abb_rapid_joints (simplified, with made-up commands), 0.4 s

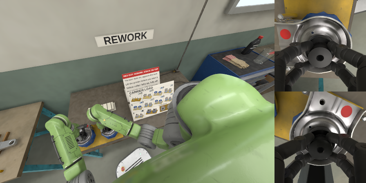R joints -33 -17 54 68 131 132 -112, 403 14 131, 0 0 -100, 12 -99 0, 18, tips 18 -17 145, 18 17 145, -18 17 145, -18 -17 145. L joints 0 -12 41 80 127 139 111, 459 197 130, 0 0 -100, -96 27 0, 22, tips 19 19 146, 18 -20 145, -18 -17 145, -18 17 145. Torso joints 847. Base. Camera 94 -42 866, 49 -35 -80, -57 -82 0
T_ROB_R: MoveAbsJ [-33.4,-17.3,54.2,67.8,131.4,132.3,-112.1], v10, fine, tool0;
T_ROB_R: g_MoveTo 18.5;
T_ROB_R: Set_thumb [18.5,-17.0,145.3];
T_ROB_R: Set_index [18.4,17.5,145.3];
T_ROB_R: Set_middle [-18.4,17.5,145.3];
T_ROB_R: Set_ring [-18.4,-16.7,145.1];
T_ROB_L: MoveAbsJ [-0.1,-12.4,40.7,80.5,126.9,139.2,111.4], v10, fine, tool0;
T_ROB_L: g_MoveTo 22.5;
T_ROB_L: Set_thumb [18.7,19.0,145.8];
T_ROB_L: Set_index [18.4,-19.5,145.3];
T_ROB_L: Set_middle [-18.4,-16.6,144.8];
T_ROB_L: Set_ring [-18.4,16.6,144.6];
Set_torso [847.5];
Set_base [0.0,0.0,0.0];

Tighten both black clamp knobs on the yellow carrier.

T_ROB_R: MoveAbsJ [-33.4,-13.6,45.6,75.3,128.8,136.1,-58.8], v100, fine, tool0;
T_ROB_R: g_MoveTo 2.8;
T_ROB_R: Set_thumb [18.6,-7.8,142.7];
T_ROB_R: Set_index [18.4,3.2,140.4];
T_ROB_R: Set_middle [-18.4,3.0,140.5];
T_ROB_R: Set_ring [-18.4,-2.6,140.3];
T_ROB_L: MoveAbsJ [0.0,-17.7,51.7,71.9,130.7,133.9,59.2], v150, fine, tool0;
T_ROB_L: g_MoveTo 6.6;
T_ROB_L: Set_thumb [18.1,6.9,141.8];
T_ROB_L: Set_index [18.4,-1.6,138.8];
T_ROB_L: Set_middle [-18.4,-3.1,140.3];
T_ROB_L: Set_ring [-18.4,4.1,140.5];
